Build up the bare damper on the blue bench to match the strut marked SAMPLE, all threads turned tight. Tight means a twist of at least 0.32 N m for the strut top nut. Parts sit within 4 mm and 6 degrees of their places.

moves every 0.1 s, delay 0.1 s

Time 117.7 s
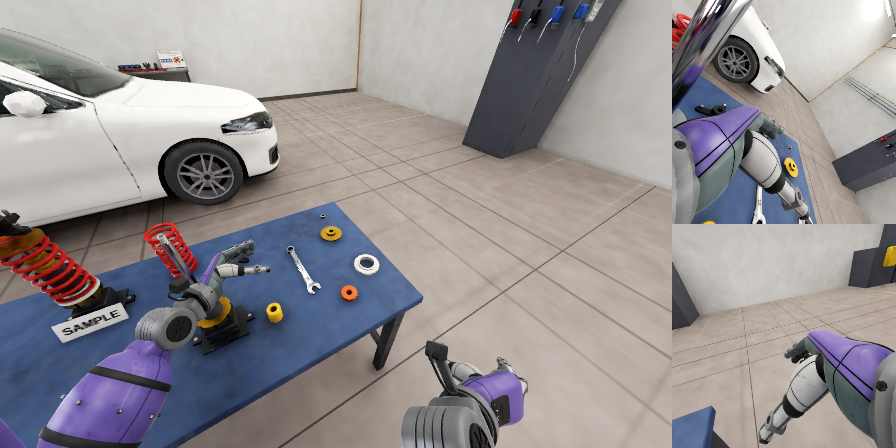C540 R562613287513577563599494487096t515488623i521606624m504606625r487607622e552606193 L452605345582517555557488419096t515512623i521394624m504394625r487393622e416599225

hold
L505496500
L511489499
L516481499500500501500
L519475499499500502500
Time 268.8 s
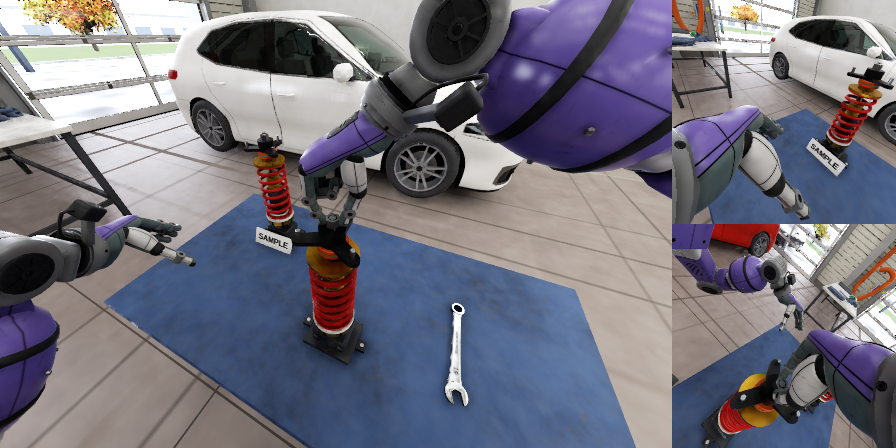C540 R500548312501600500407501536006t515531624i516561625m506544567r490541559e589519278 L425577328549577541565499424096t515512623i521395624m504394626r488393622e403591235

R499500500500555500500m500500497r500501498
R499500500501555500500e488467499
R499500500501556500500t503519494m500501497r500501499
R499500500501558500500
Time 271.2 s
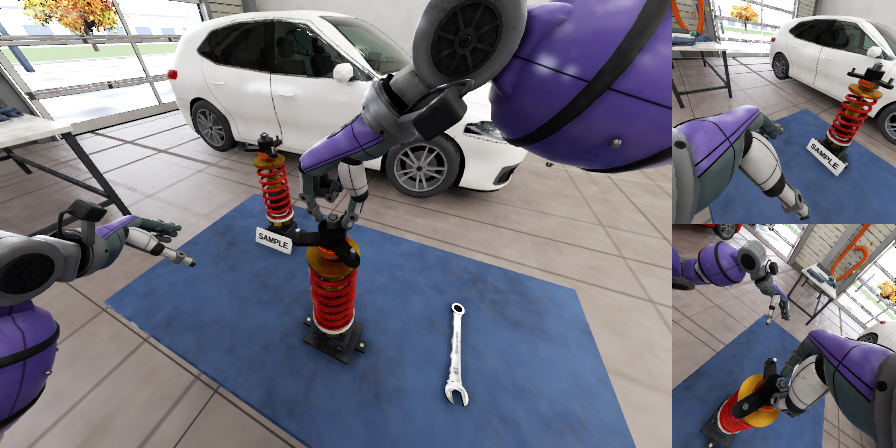C540 R500548312500600500401500517016t515525624i515568626m507544574r490540566e588521279 L425577328549577541565499424096t515512623i521395624m504394626r488393622e403591235

R499500500500442500500
R499500500500439500500t500506500i500494500
R499500499499439500500e450494517
R500500499499450499500i500494500e456481512
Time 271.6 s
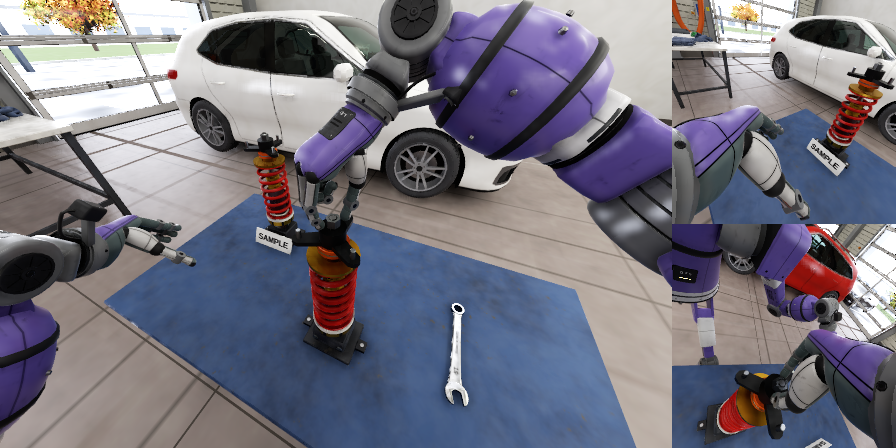C540 R500548312499600500424499435010t515529625i515564626m507544574r490540566e570524288 L425577328549577541565499424096t515512623i521395624m504394626r488393622e403591235

R500499500500474499500t500500499i500494500
Rt501506498i501493498m500499499
Rt501512497i502488496m500500497r500500497
Rt502516496i503485494
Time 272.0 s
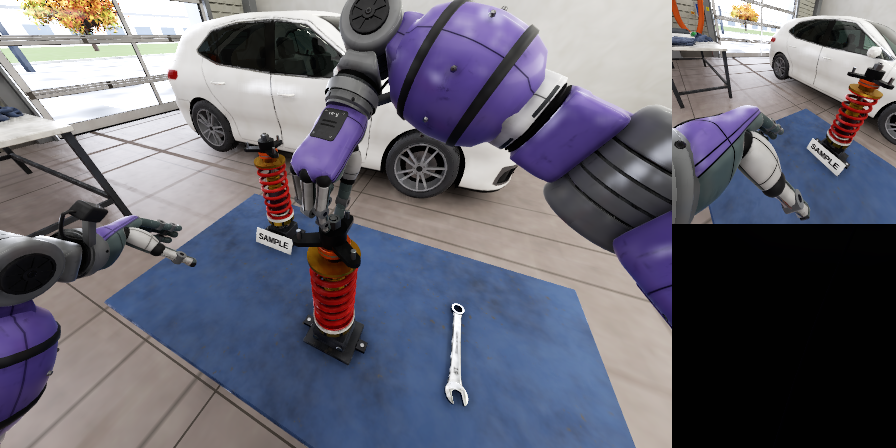C540 R500548312499600500441500419007t515530624i515562626m507544573r490540565e564522289 L425577329549577541565499424096t515512623i521395624m504394626r488393622e404591235

Rt502516495i503483493m500500497r500500497
R501500500500511500500m500500497r500500497
R501500500500534500500m500500497e535498490
R501500500500552500500m500500497r500500497
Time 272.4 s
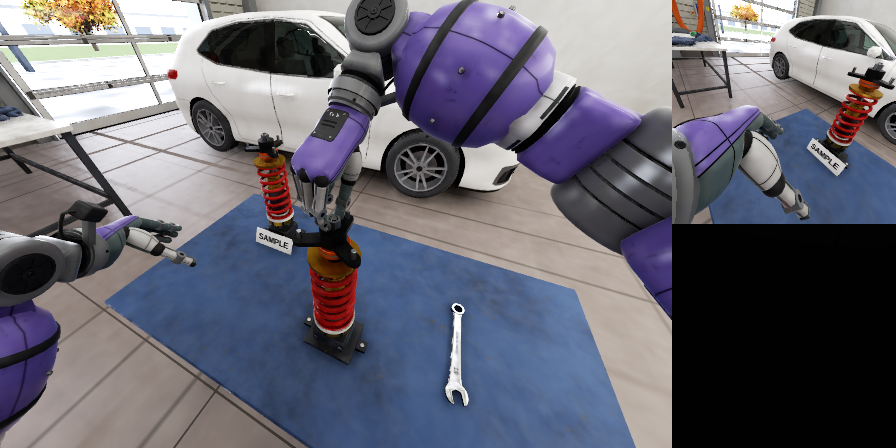C540 R500548312500600500424500434006t515531624i516561625m507544569r490540561e571521287 L425577328549577541565499424096t515512623i521395624m504394626r488393622e404591235

R501500500500559500500i503484494m500500497r500501497
R500499500500560501500e545485476
R500499500500556501500m500500497r500501498
R500500499500553501500e523466477
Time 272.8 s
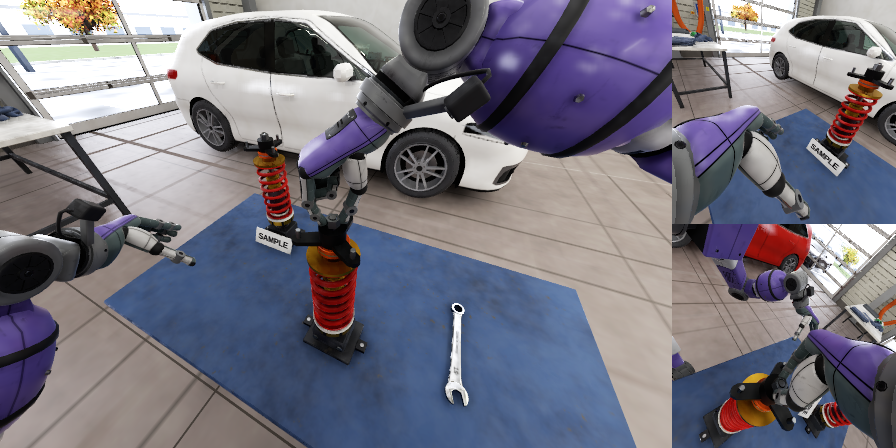C540 R500548312501600500401501514006t514531624i516561625m507544566r490541558e588515278 L425577329549577542565499424096t515512623i521395624m504394626r488393622e404591235

R500500499500551501500m500500497r500501498
R499499499500550501500
R499499499501551501500
R499500499501551500500
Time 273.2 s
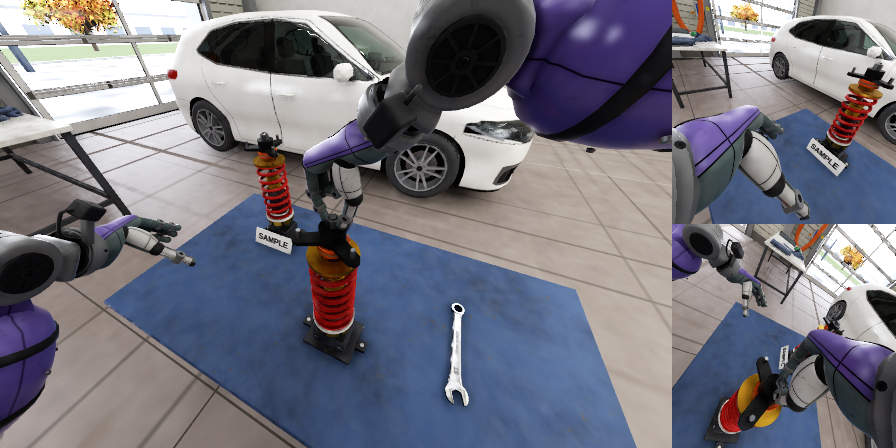C540 R500548312500600499438501578006t514531624i516561625m507544563r490542556e588499272 L425577328549577541565499424096t515512623i521395624m504394626r488393622e403591235

R499500500500553500500t504516496m500501499r500501500
R499499500500557500500e456477510
R499499500501560500500e449485514
R498500500501560500500
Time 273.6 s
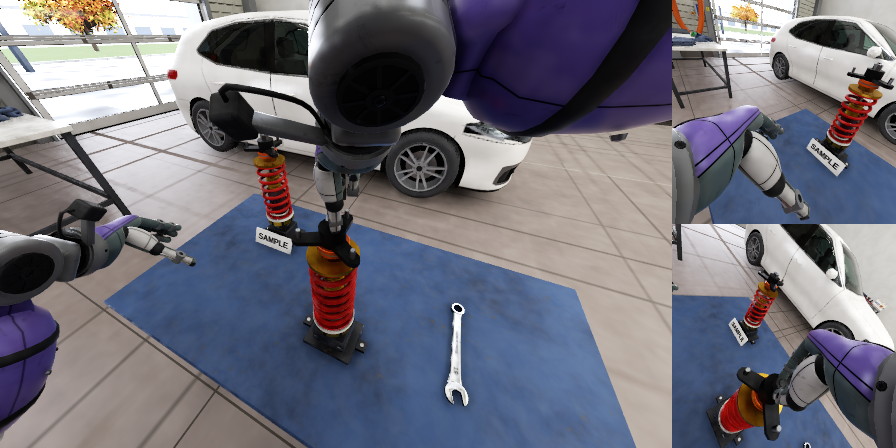C540 R501548312499600499515501599007t514531624i516560625m507545562r490543556e572490276 L425577329549577541565499424096t515512623i521395624m504394626r488393622e403591235

R498500500501550499500t503509498i501492498
R498499500501527499500t500501500i500499500
R499500500501511499500t501499500i500501500
Rt501498500i500501500
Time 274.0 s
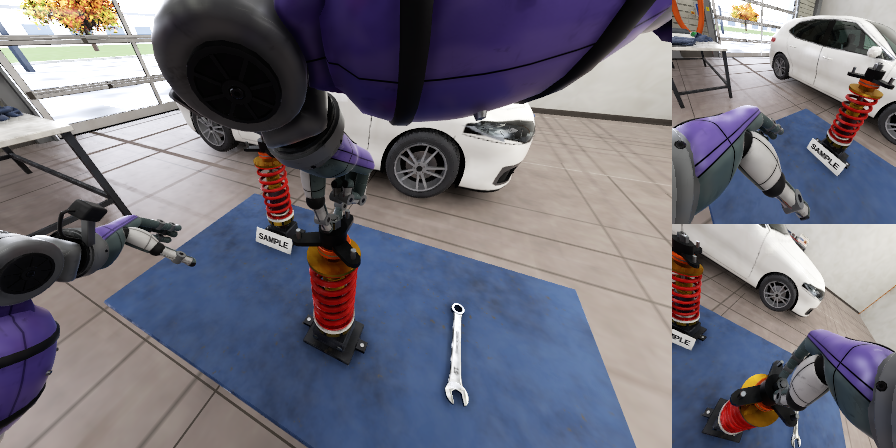C540 R501548312500600500559500581008t513530624i516562625m507545562r490543556e559488278 L425577328549577541565499424096t515512623i521395624m504394626r488393622e403591235

Rt501498500i500502500
Rt501498500i500503500
Rt500497500i500504500
Rt501497500m500499503r500499502
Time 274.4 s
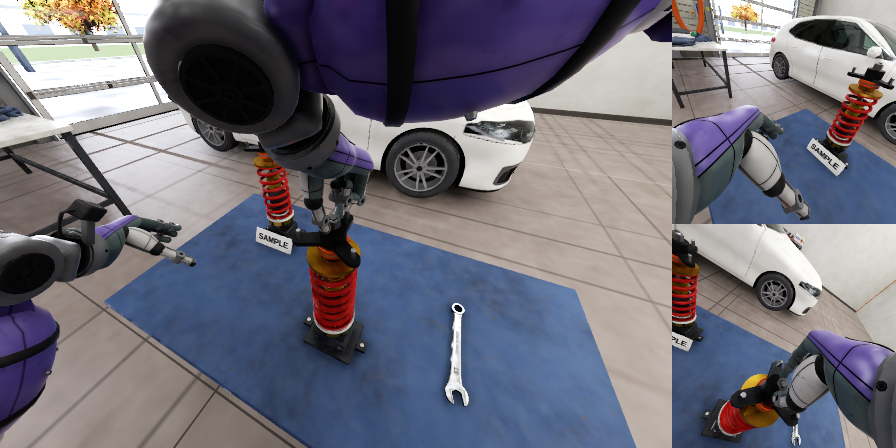C540 R501548312500600500559500581013t514527624i516565625m507545562r490543556e559488278 L425577328549577541565499424096t515512623i521395624m504394626r488393622e403591235

Rm500499506r500498506
Ri499501500r500497507
Ri499501500m499500506r500498506
Rm499500506r500499504
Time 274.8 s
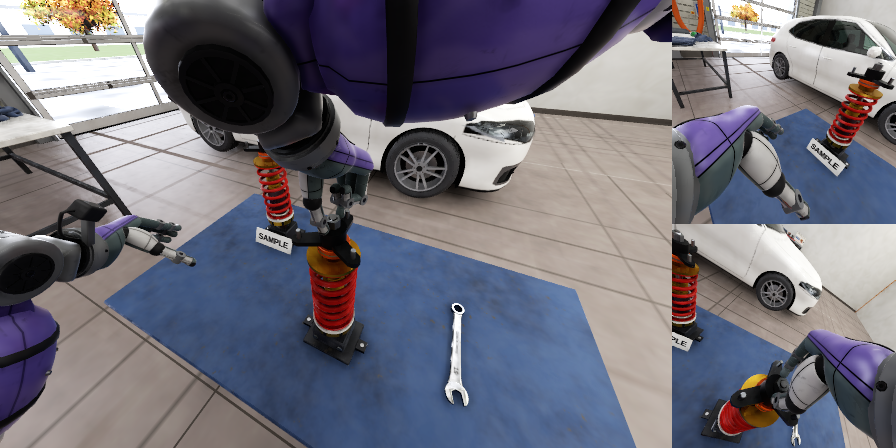C540 R501548312500600500559500581015t514526624i515567625m507544569r490540563e559488278 L425577328549577541565499424096t515512623i521395624m504394626r488393622e403591235

Rm500500502r500500503
R500500500500489500500m500500502
R500500501500465500500m500500502e532504495
R500500500500447500500
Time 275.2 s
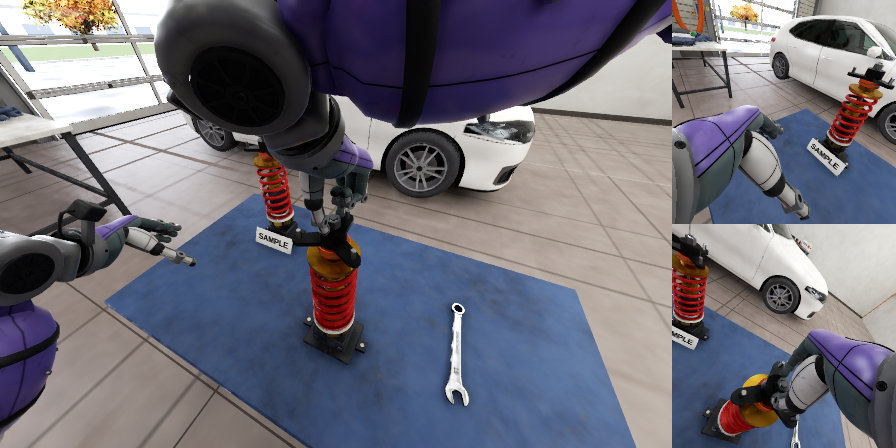C540 R500548312500600500539500592015t514525624i515568625m506544572r490540566e565489277 L425577328549577541565499424096t515512623i521395624m504394626r488393622e404591235

R501499499500440500500m500500502
R500500500500441501500e552528492
R500500501500445501500
R500500500500446500500
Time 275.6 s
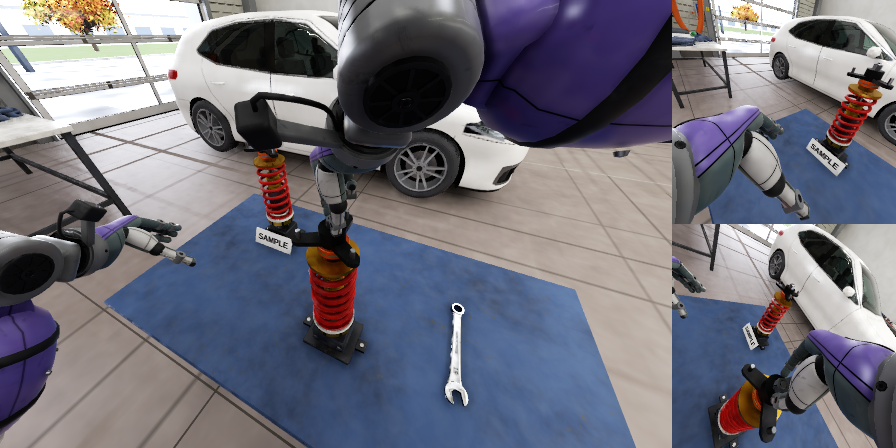C540 R500548312501600500456500590015t514525624i515568625m506544574r490540566e585500274 L425577329549577541565499424096t515512623i521395624m504394626r488393622e404591235

R500500500500448501500
R500500501500450501500
R500500501500448501500e496548517
R499500500499445500500
